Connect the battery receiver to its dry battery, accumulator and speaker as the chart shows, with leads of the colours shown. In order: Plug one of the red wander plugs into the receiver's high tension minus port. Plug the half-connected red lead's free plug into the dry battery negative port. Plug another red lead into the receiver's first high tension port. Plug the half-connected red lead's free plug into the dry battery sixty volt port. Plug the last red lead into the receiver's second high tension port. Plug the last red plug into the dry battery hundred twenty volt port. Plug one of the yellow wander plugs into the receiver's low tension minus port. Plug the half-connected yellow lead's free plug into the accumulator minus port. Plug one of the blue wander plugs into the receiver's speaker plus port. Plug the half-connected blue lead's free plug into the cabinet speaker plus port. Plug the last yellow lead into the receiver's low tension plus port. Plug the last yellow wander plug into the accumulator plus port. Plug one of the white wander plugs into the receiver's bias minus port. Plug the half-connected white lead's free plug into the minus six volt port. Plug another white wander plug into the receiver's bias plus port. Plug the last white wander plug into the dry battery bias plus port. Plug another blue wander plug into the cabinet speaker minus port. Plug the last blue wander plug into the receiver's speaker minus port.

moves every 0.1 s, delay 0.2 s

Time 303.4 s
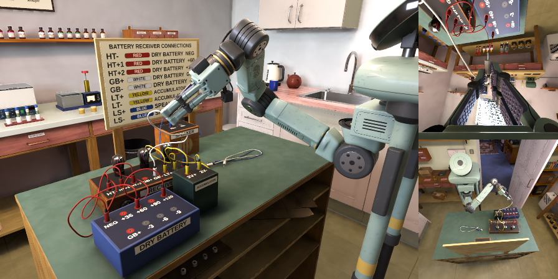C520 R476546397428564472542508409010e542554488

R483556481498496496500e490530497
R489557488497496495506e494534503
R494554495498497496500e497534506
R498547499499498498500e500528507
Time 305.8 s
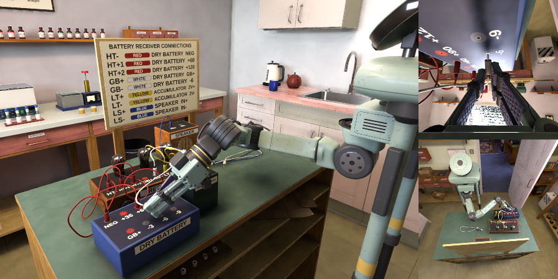C520 R469591389431561461549500413011e539584493

R505499503504500492500
R504500502506500490500e495480491
R504500502507500488500
R504501502507501488500
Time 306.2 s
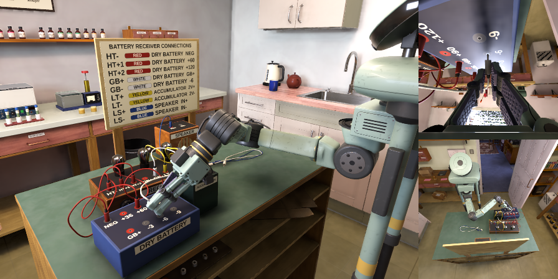C520 R471590390439571465550500413011e538580491

R503501502507500487500
R502501502507500487500
R501502501507500488490
R500506500505500492500
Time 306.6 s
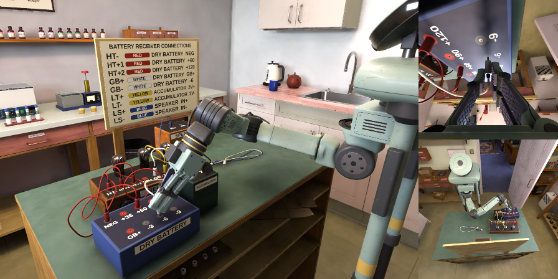C520 R471590390451583472549499413011e535573484

R500510499
hold
R500507500
R500507500501500498500
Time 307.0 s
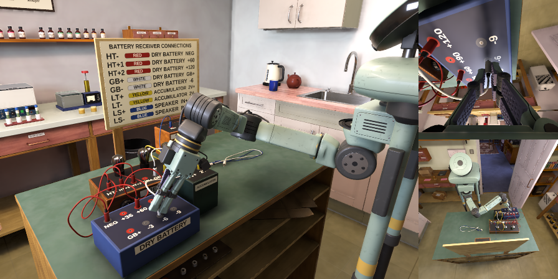C520 R471591390456586475549500413010e534571481

hold
hold
hold
R500510499501500498500
R499513499501500497500
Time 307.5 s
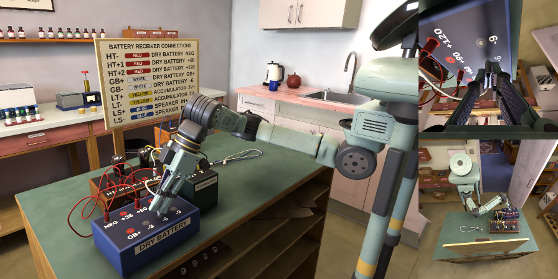C520 R471591390457587476549500413010e534571481

R499515499501500497500
R500516500
R499514499501500498500
hold
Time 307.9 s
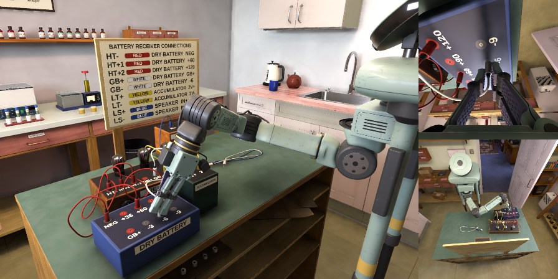C520 R471592390458587476549500413010e533572481

R499512499
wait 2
R499508499500499499500
R499504499500499499504e501498502
R500501499500500500500
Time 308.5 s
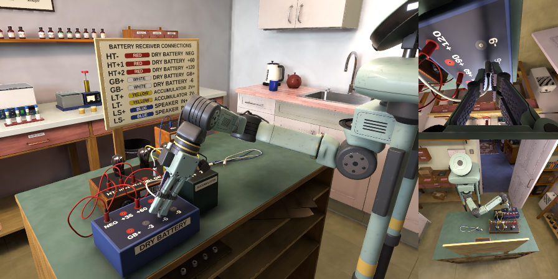C520 R471592390458588476549500413010e533572481

R500499499
R500498500
hold
hold
R500500500500500500500
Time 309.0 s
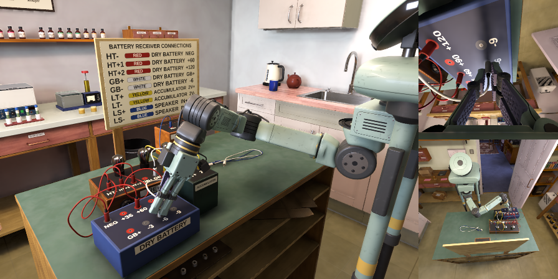C520 R471592390458588477549500413011e533570481

hold
hold
hold
R500500500500500500510
R500500500500500500508
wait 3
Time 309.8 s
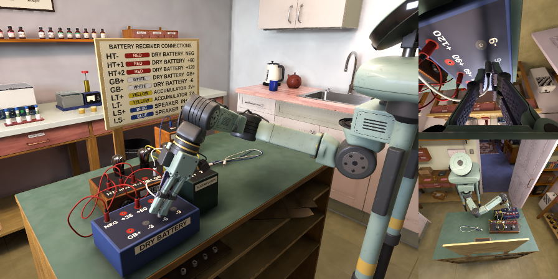C520 R471592390458588477549500413017e533570481

hold
R507491504500500501506
R515480508
R522469512
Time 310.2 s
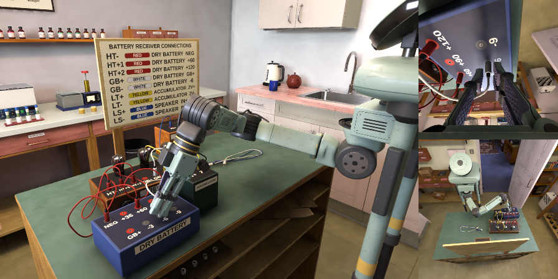C520 R472591391458588477549500413019e534570482

R526463515500498500500
R525453515504492500500e511473508
R521447516509484501500
R514451520513476501500
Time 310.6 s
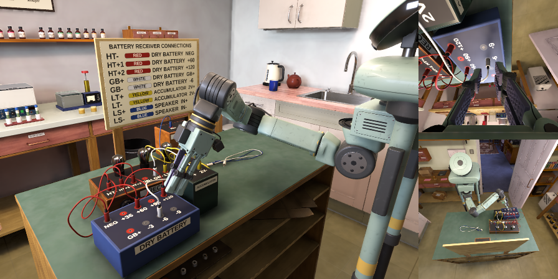C520 R483574397458588476554503416025e538562486

R508460529516470501500
R507477542517467501500e516483515
R509492552516466501500e523490529
R510500557515466501500e529492535
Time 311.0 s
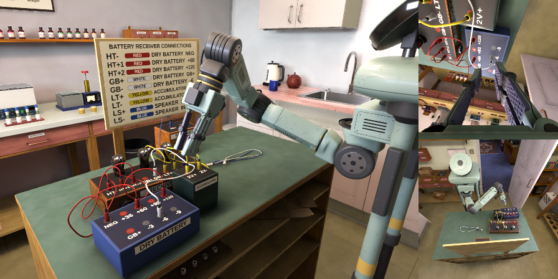C520 R488557413467592481586521453025e543552488

R510502558514466501500e530494533
R510502557513466500500e530495529
R510503557513465499500e530494526
R510505556513465499500e528496523
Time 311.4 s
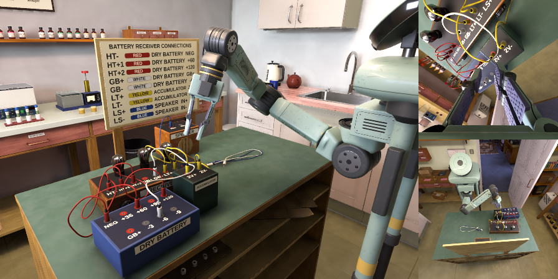C520 R492558435474595484596527500025e556550503

R511506556512465499500e529496521
R510507557511464499500e529497519
R510508556510465498500e526498516
R510509555509465497500e526496514
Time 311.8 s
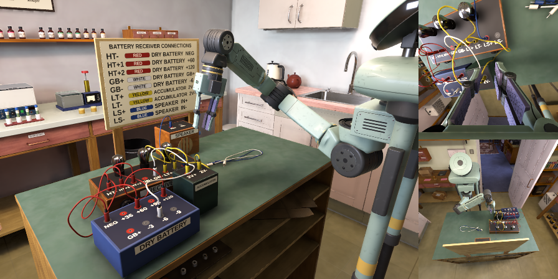C520 R497560460482598489582521553025e569548513

R510510556508464497500e524498512
R510510557508463497500e523498510
R509513551507464497500e518501509
R507524537506464496500e514503508
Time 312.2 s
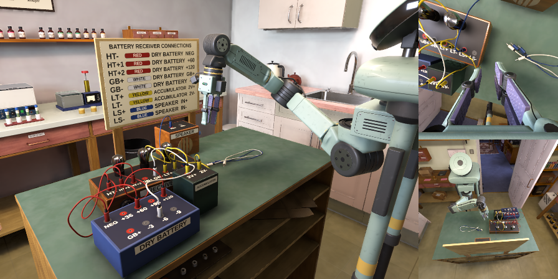C520 R502565488492600494536508593025e579548519

R503539522506465496500e507512508
R500551510505470496500e503524510
R499557503503477497500e504518508
R500554500501487498500e507513507
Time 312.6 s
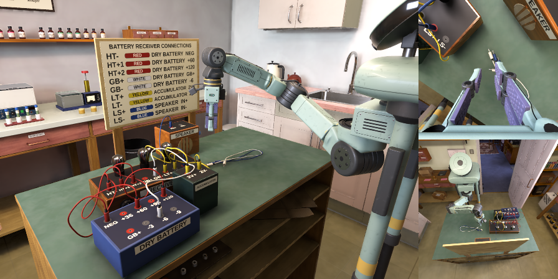C520 R503580497499600499493501600025e583554523

R501546499e505516507
R500536499500499500500e505517507
R500525500
R500513500
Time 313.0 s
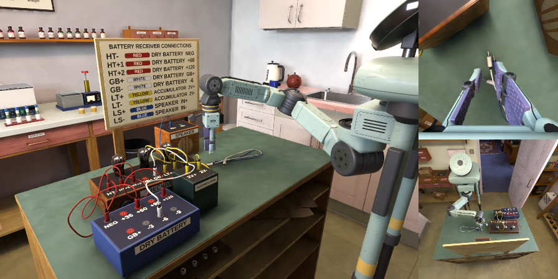C520 R503602496501600500481500598025e585560526

hold
hold
hold
hold
R505507503500500501497
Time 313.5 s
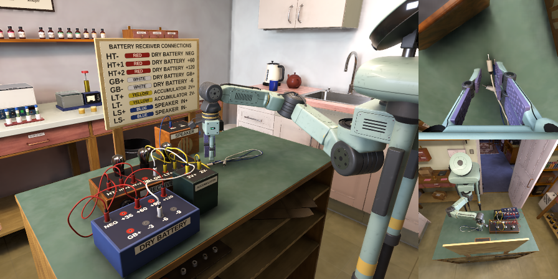C520 R503604496501600500481500598025e585562526

R509514505500500502500
R506515504
R502512501
R500507497
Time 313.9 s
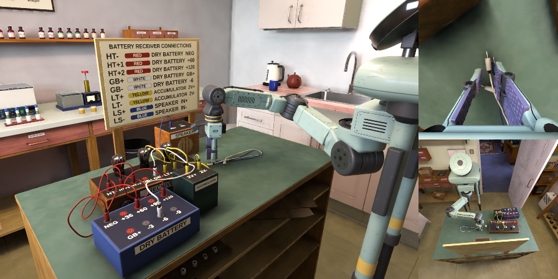C520 R505610498499600500481500598022e589565528

R501502495500500500497
R502500491e499496499
R502500487
R502501488
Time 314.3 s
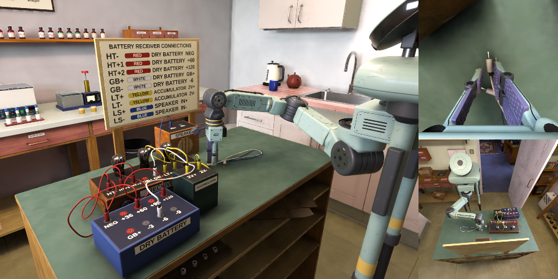C520 R506611495499600500481500598019e589566528

R502501491
R501501495
hold
hold
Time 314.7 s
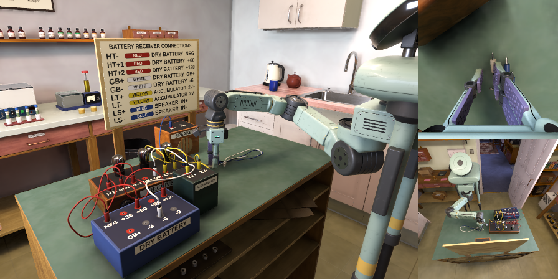C520 R507611492499600500481500598019e588565528

R500501500
hold
R500500499
R500498497500500499500
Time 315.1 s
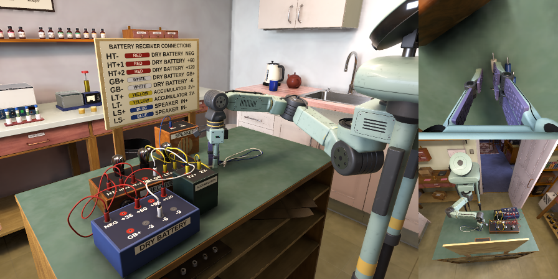C520 R507611491499600500481500598019e588565528

R499495498
R497493503
R495494507
R493496508
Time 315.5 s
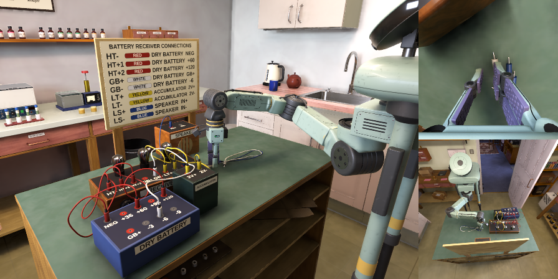C520 R506609491500600500481500598019e587565527

R494498506
hold
hold
R501500500500499500500
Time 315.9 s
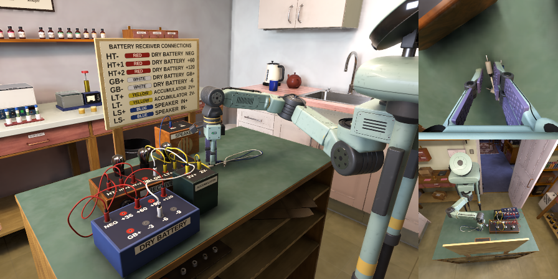C520 R504608494500600500481500598019e586564527

R504503502501495496500e497496498
R506507504501490493497
R504509503501492495500
R502510501
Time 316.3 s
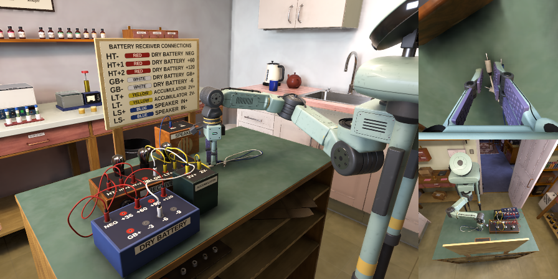C520 R505609495505600501474500597019e585564526

R501509500
R500506500
R500503500
hold
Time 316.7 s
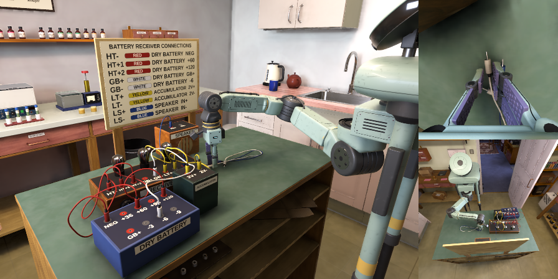C520 R506613495507600502471500596016e585566527

hold
hold
R500500500500500500484
hold
hold
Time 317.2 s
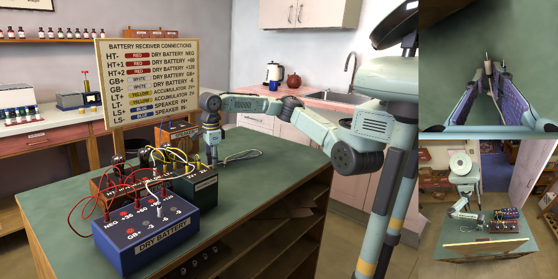C520 R506613495507600502471500596014e585566527

hold
hold
hold
hold
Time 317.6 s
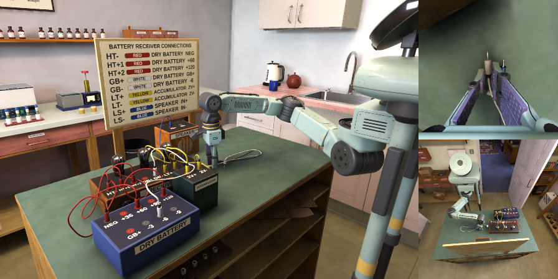C520 R506613495507600502471500596010e585566527

hold
R502488500501503501500
R504475500502507503500e508484499
R506462499503512506500e512476498
R508453499504516508500e517473498
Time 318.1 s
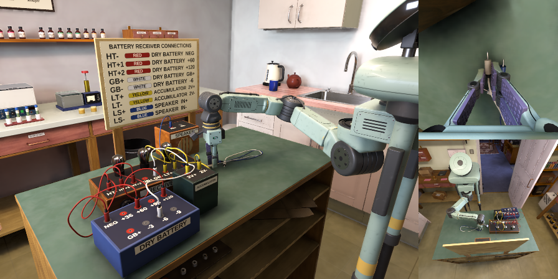C520 R507608495505600503476498597010e586563527

R511446499503519509500e521469496
R513441499503524511500e525468495
R516442498502530513500e528467493
R517448497500532513500e529469492
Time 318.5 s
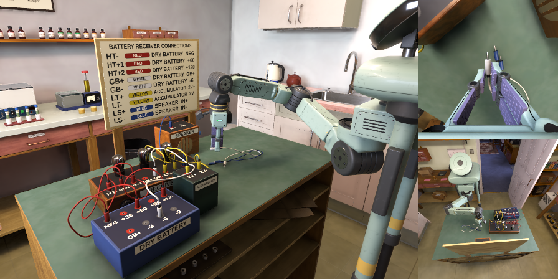C520 R511585494492599509507491599010e595550525

R516455497498533513500e528473491
R515461496497533513500e525480492
R515464496495533513500e518492497
R516466496494533514500e518493497
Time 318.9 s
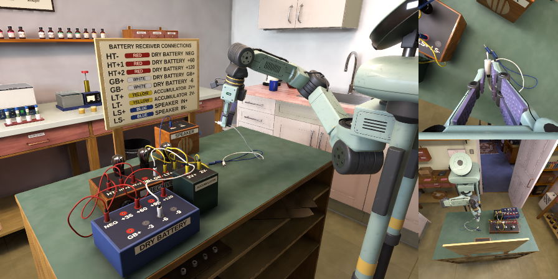C520 R518566493479597515549498587010e608538521

R516469496492534514500e524488493
R516470495491533514500e524487491
R516471495490532514500e515496497
R515472497489531514500e514499499
